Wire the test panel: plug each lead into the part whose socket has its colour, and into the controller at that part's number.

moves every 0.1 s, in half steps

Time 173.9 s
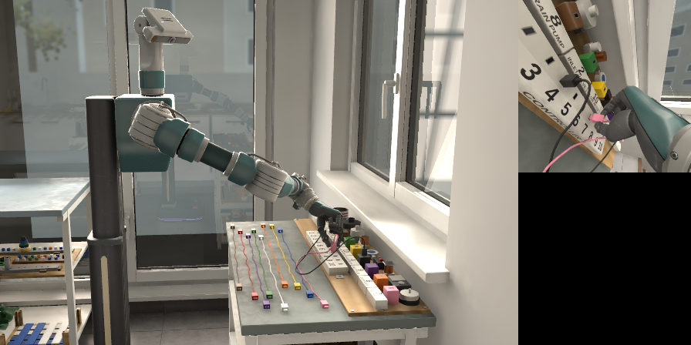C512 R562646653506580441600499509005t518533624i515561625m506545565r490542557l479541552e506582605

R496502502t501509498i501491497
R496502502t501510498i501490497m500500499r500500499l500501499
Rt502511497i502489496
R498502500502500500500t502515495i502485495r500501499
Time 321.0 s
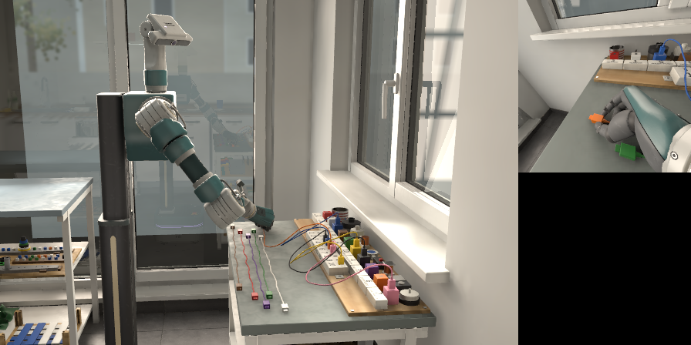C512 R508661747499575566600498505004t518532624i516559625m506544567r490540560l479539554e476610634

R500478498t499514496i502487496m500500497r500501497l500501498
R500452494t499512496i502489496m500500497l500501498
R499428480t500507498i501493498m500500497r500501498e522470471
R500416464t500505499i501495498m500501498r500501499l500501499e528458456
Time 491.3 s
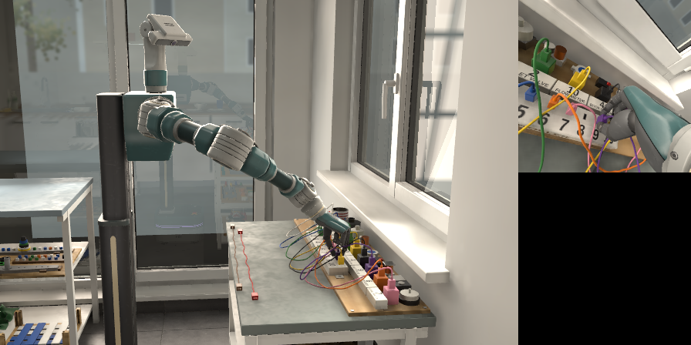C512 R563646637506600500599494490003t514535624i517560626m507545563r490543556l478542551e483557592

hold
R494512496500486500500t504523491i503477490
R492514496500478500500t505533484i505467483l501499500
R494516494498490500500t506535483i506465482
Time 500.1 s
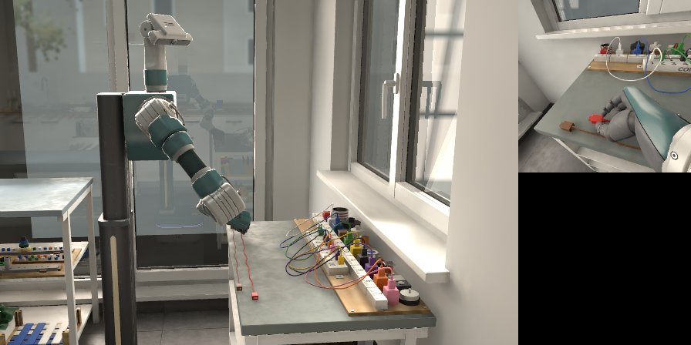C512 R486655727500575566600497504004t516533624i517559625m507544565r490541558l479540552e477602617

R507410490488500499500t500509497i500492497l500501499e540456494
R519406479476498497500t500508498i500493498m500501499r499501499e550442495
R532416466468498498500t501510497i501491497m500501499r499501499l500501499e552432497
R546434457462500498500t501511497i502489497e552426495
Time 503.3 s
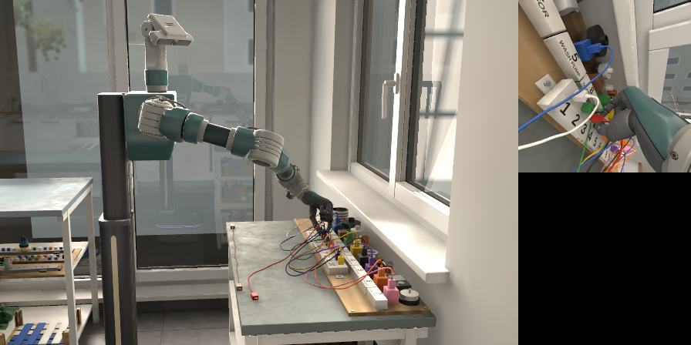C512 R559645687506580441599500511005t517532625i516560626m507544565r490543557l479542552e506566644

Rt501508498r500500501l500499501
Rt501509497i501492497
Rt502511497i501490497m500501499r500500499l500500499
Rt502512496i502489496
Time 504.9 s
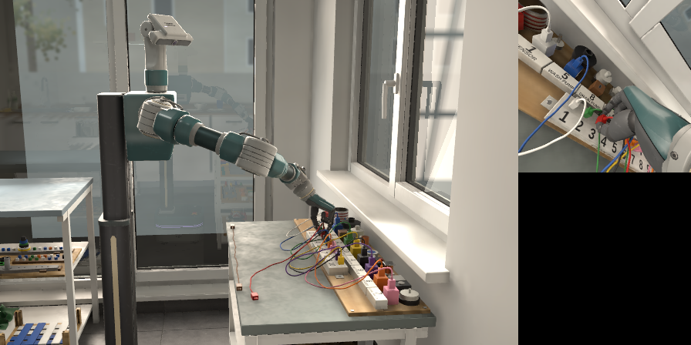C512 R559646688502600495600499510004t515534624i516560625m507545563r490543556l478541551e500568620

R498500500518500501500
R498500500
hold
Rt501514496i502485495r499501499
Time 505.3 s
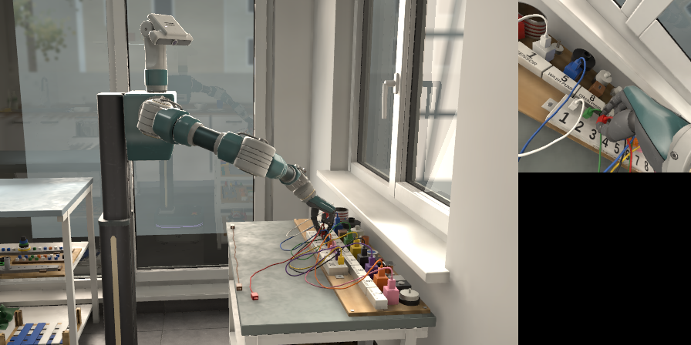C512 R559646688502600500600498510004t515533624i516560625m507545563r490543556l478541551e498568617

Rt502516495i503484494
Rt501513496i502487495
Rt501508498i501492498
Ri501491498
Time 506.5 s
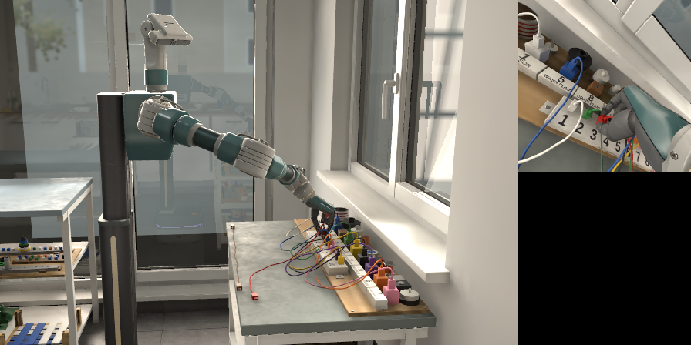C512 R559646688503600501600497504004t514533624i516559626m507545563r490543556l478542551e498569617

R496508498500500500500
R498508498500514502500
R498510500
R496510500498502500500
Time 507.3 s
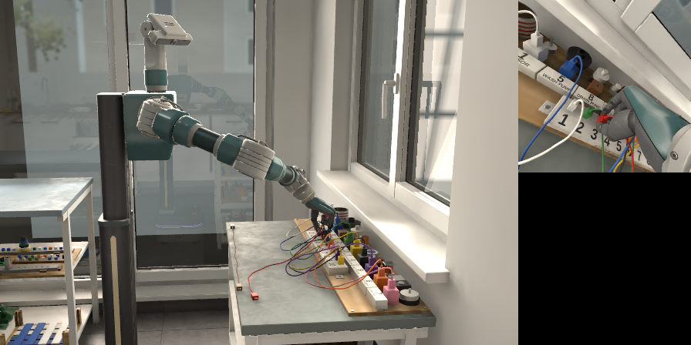C512 R559647687503600501600497502004t514534624i516559626m507545562r490543556l478542551e498570617

hold
hold
hold
R496508498t503525490i504475489
R496510498498498500500t504526490i505474489
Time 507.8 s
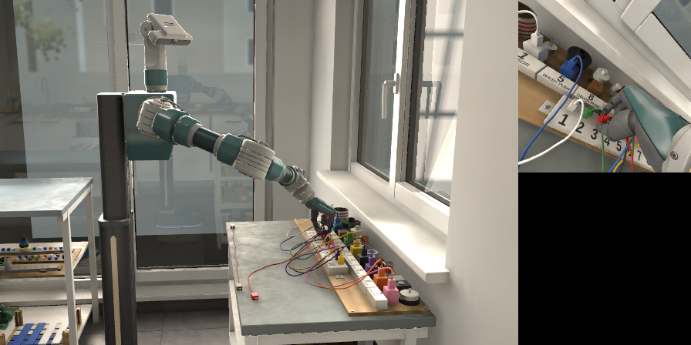C512 R559647687503600501600497502003t514534624i517560626m507545562r490543556l478542551e498570617

R496510496498502500500i504474488
R494510498500506500500i502474488
R494512496500500500500
R496514496498490500500
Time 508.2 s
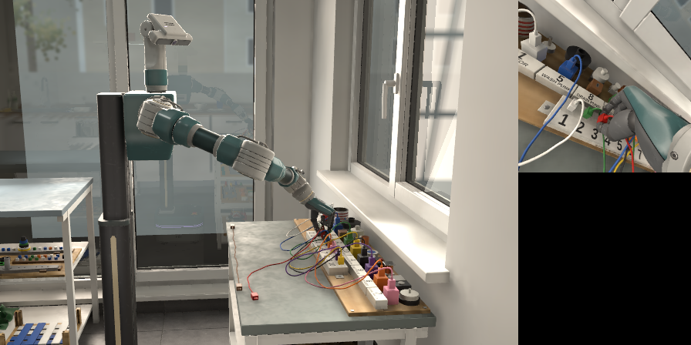C512 R559648687503600501600497501003t514534624i516559626m507545562r490543556l478542551e498570617

R498514498498488502500
R498512498500490502500
R498510498500500500500
R496512498498508500500
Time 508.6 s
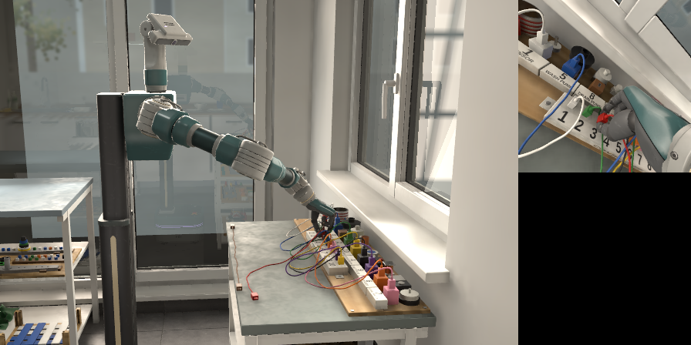C512 R559648687503600501600497507003t514534624i517559626m507545562r490543556l478542551e497570616

R496512500498508500500
R496514498498506502500
hold
hold
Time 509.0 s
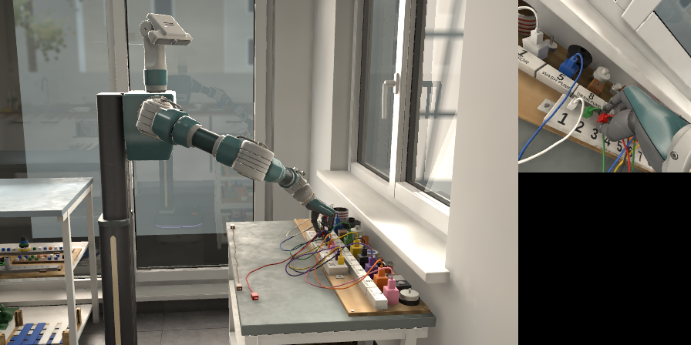C512 R559648687503600500600497503003t514534624i517559626m507545562r490543556l478542551e498571617

hold
hold
R494514496500506500500t505534484i506467483e502500504
R492516496500510500500t505536483i506465481e502502506
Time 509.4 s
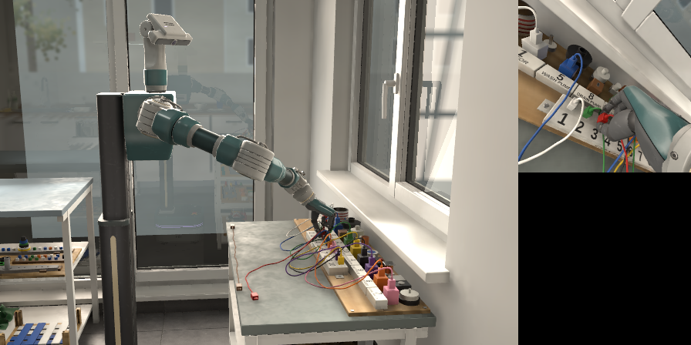C512 R559648687503600501600497501003t514534624i516559626m507545562r490543556l478542551e498570618

R494518496498502502500e498508502
R494522494498494502500t506536482e494510494
R494522494498492502500e496508496
R494526492498494502500e496510498
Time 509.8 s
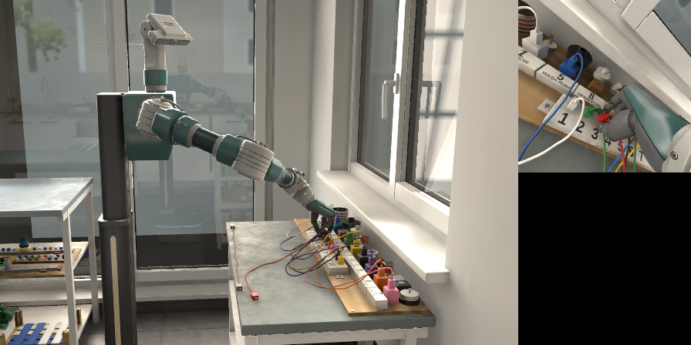C512 R559649687503600501600496503003t514535624i516559626m507545562r490543556l478542551e498570617

R494528492498500502500e496510500
R493532490498504502500
hold
hold
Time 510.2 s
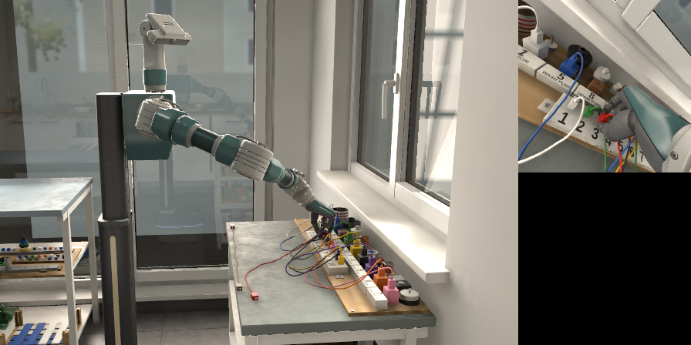C512 R559649687504600501600496503003t514535624i516559626m507545562r490543556l478542551e497571617

hold
hold
R496512498
R498500502
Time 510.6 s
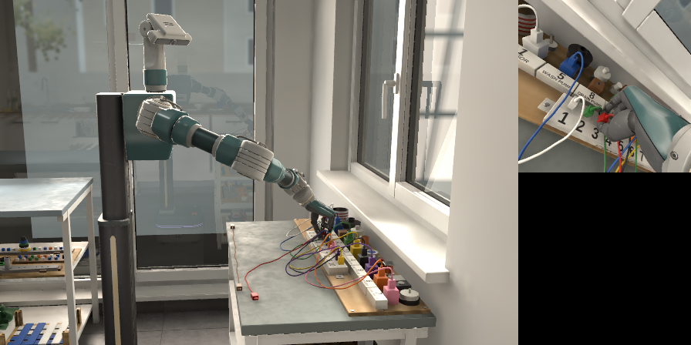C512 R559649687503600501600497503003t514534624i516559626m507545562r490543556l478542551e498571617

R498494504
R496492502
Rt505533485i506467483
Rt504528488i505471487
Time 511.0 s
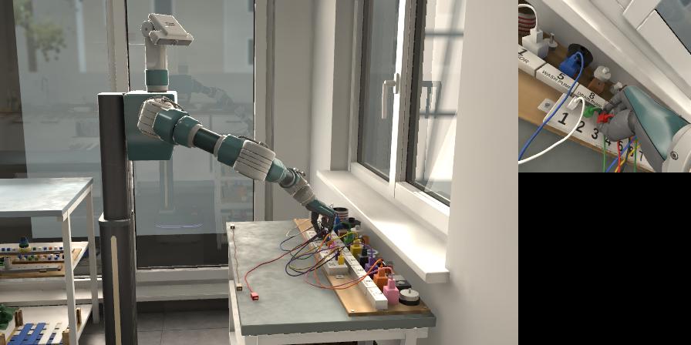C512 R559649687502600500600498503003t514534624i516559626m507545562r490543556l478542551e498570617

Rt505532486i506468484
Rt506535483i507465481
Rt506536483i507464481
R498496502t505531487i506469485
R498498502t504527489i505472488
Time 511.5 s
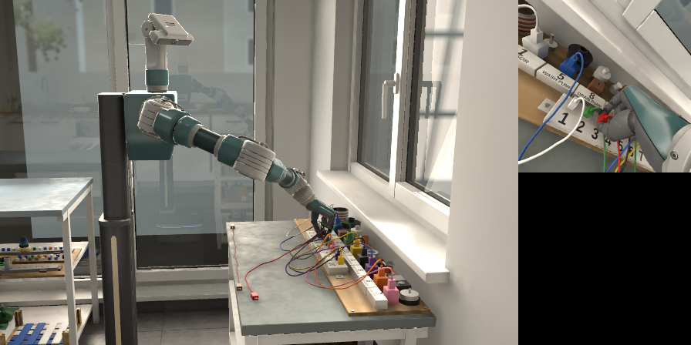C512 R559649687503600500600497503003t514534624i516559626m507545562r490543556l478542551e498570617

R498500502t504523491i504477490m500500502r500499501l500500501
Rt502511496i501490496m499500504r500498503l501498503
Rt501499499i499502499m499500507r501496506l501498505
Rt501495500i499505500m500499507r500499505l501498507
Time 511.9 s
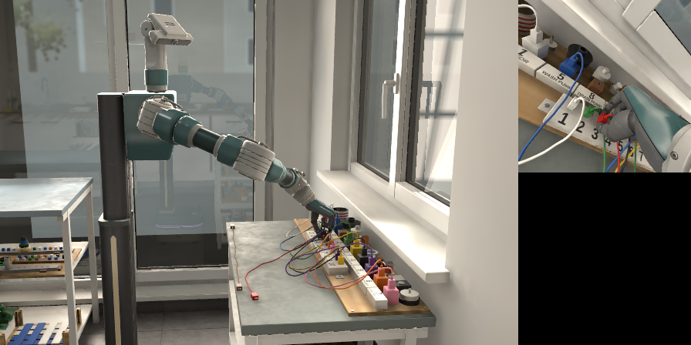C512 R559649687503600500600497503005t514532624i516560626m506545566r490541559l479540554e498570618

Ri499506500m500499506r500499504
Rt501497500m500500505
Rt500499500i499501500m500500505r500500502l500500502
R498500502m500501506r500500502
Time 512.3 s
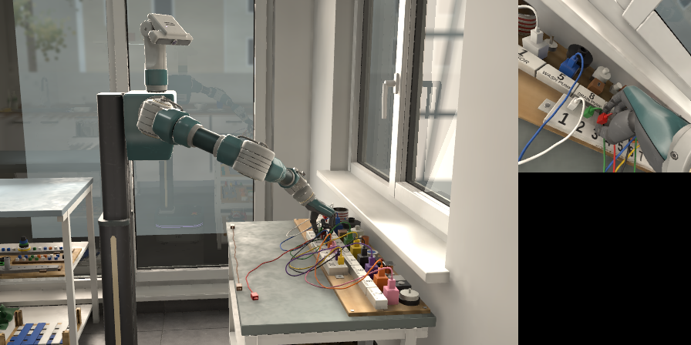C512 R559649687503600500600497503011t515529624i515566626m506543572r490540563l479539559e498570618

R498486502500496498500i500499500m500501506r500500502
R498468500500490496500t500501500i500497500r500500502
R498466500500490496500t500505500i501494500m499500500
R498476502i501494500m500500497
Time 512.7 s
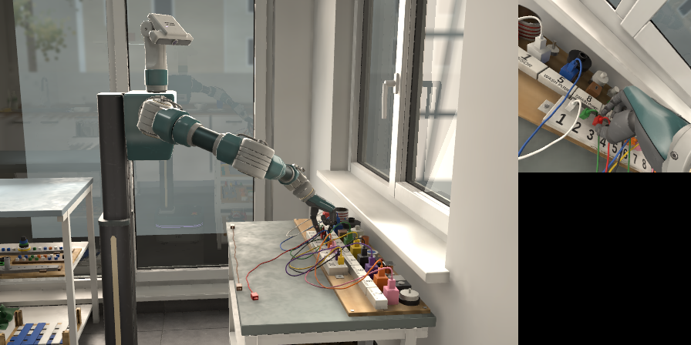C512 R559645687504600500600496507010t515529624i515564626m506544577r490540566l478539560e497568615

R496490502t500504500i501495500
Rt500501500i500497499
Rt501505499i501493498m500500499r500500499l500500499
R498502502t500502500i499500500m500499500r500500501
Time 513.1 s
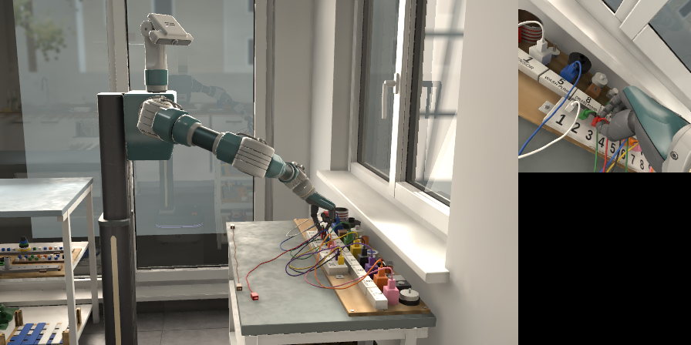C512 R559643687505600501600495508001t515534624i516556625m506544574r490540566l478539560e497568615

R498504502t500503499i500497499r500500499
R498506502t500507498i501493498m500500497r500501498l501501498e502496502
R498508500t500500501i500502500m499500500r500501500l501500500
R498510500i499504501m500500501r500500501
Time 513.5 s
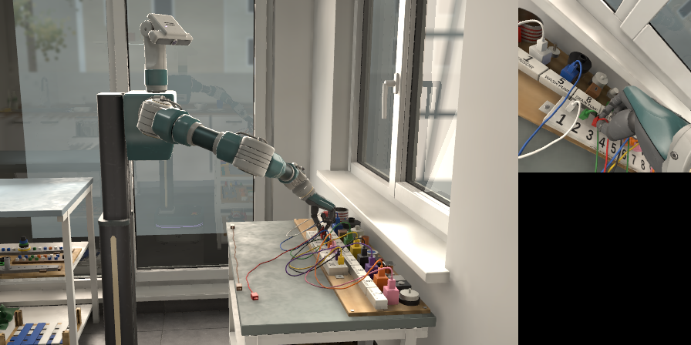C512 R559644687505600501600495508000t515536624i516554624m506544573r490541565l479539558e498567615

R496516500i499506502
R496520498i499504501l500500501
R498524496t500498500i500501500
R498528496
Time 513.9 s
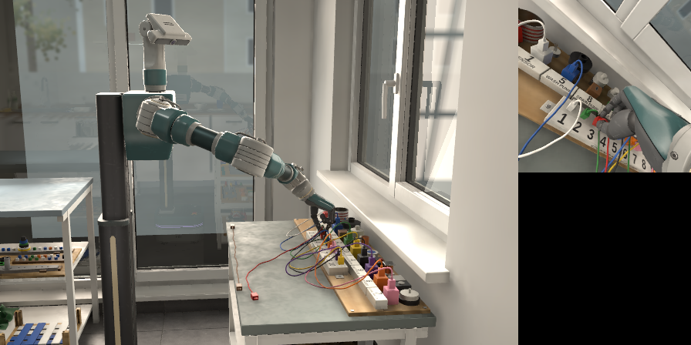C512 R559644687505600501600495508000t515537624i516559626m506543574r490540566l479539559e498568615

R498528496i500499500
hold
hold
R498512500t500498502
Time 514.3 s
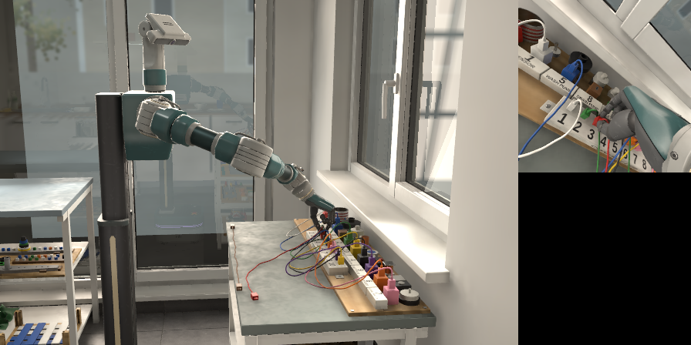C512 R559644687505600501600495508000t515536623i516559626m506543574r490540566l479539560e497568615

R498500502t500494502i500503500
R498498504t500489502i499507499
R496498502t500489501
Rt500491500
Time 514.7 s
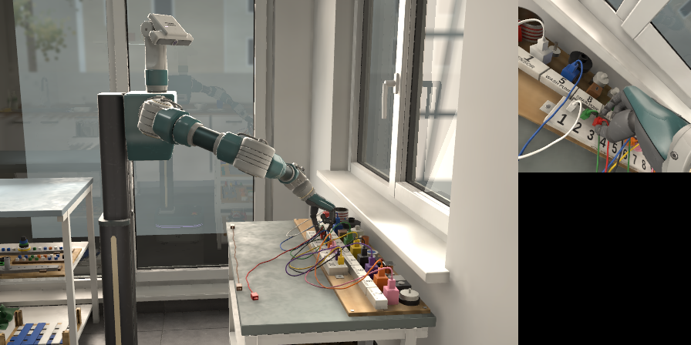C512 R559644687504600501600496508013t515526626i515565625m507543575r490540566l479539560e498568615

Rt500498499i500501500
Rt500502499
R498496502t500504499
R498482502
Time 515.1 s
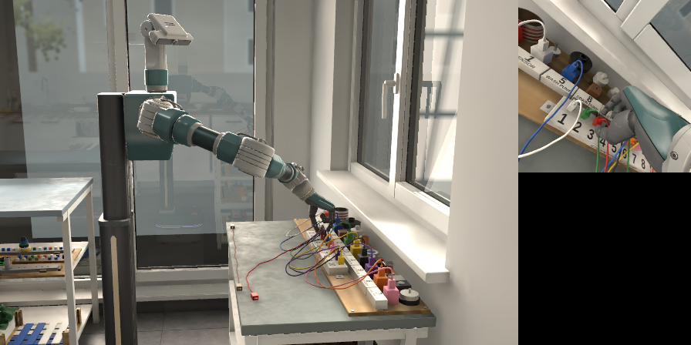C512 R559643687505600501600495508012t515527624i515565625m507543575r490540566l479539560e498568615

R496462502
R492442504e503468490
R484430507e503462488
R469432514e501466488
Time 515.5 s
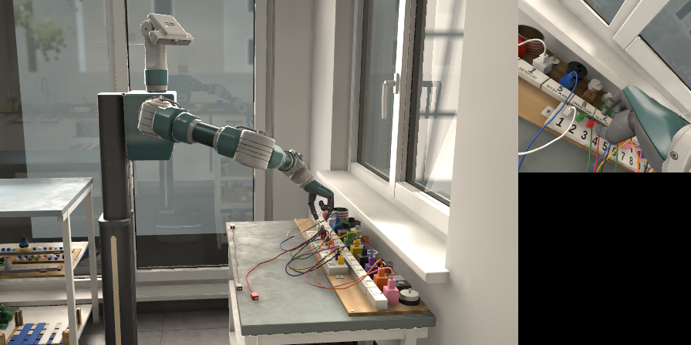C512 R557633688505600501600495508011t515528624i515565625m507543575r490540566l479539560e498562613

R453442521
R445464523
R449482523
R467496516
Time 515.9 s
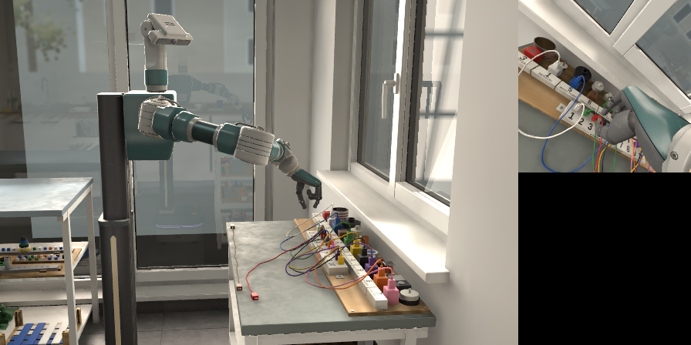C512 R547624693505600501600495508011t515528624i515565625m507543575r490540566l479539560e498559612

hold
hold
hold
hold
B500501500
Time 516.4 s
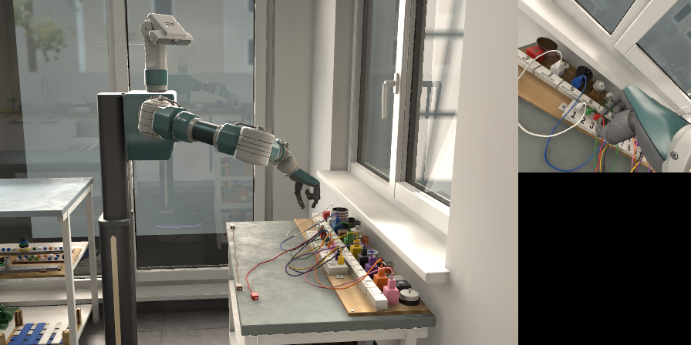C512 R546624693505600501600495508011t515528624i515565625m507543575r490540566l479539560e498559612

B500510500
B500525500
B500539501
B500545501
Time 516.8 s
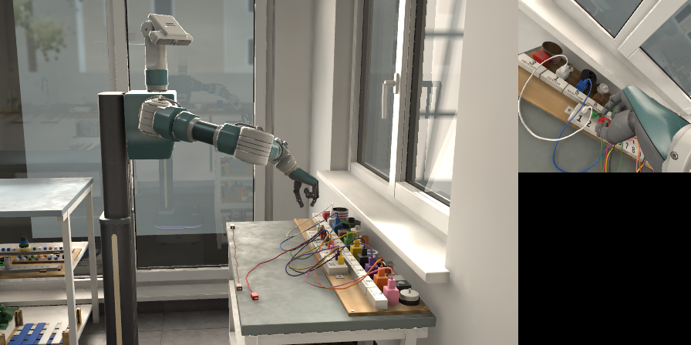C512 R545624701505600501600495508011t515528624i515565625m507543575r490540566l479539560e497559622

B499542501
B499529500
B500511500
hold
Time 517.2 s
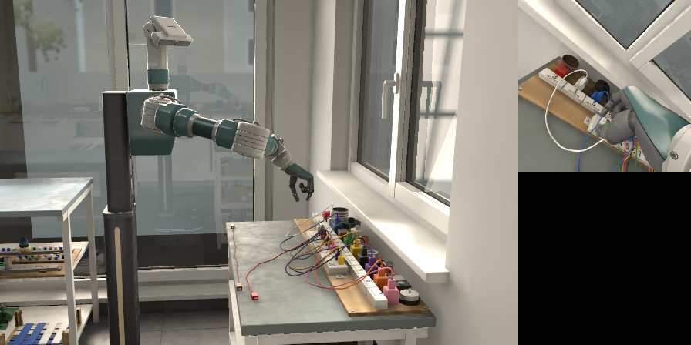C512 R543624717505600500600495508011t515528624i515565625m507543575r490540566l479539560e495559635

hold
hold
hold
hold
